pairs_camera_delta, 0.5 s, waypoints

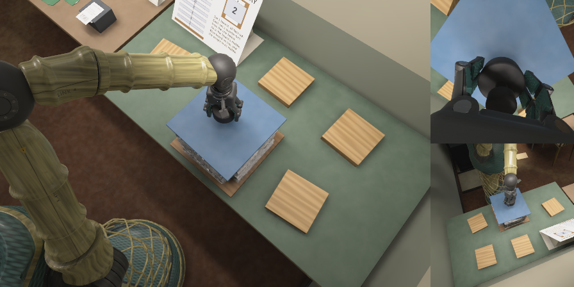R 28 -107 998, 7 35 93, -98 -17 14, 78. Base. Camera 1160, -7 -35 -93

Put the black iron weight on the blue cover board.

position x=-1 y=-1 z=-3 rotation rx=+0.2 ry=+0.1 rz=+0.0 grip=-18 | base forward=+0 left=+0 turn_left=+0.0
